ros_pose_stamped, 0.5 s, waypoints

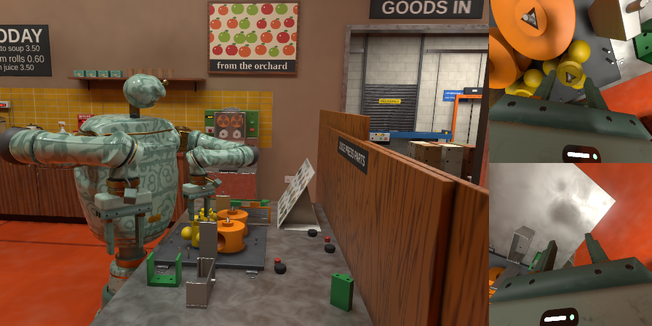R 521 -404 1100, 0 -1 -100, -25 -97 1, 54. L 334 47 1012, 0 1 -100, -23 -97 -1, 54. Base. Camera 1160 -867 1418, -56 81 -17, 82 57 2
right_pose: {position: {x: 0.5210, y: -0.4044, z: 1.0997}, orientation: {x: 0.992, y: -0.128, z: 0.000, w: 0.006}}
right_gripper: {position: 0.0542}
left_pose: {position: {x: 0.3343, y: 0.0471, z: 1.0118}, orientation: {x: -0.993, y: 0.117, z: -0.001, w: 0.003}}
left_gripper: {position: 0.0540}
base: {forward: 0.0000, left: 0.0000, turn_left: 0.000}

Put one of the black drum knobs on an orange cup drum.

right_pose: {position: {x: 0.5207, y: -0.4046, z: 1.0998}, orientation: {x: 0.992, y: -0.128, z: 0.000, w: 0.005}}
left_pose: {position: {x: 0.3853, y: 0.1054, z: 1.0557}, orientation: {x: -0.999, y: 0.039, z: -0.018, w: 0.002}}
left_gripper: {position: 0.0570}
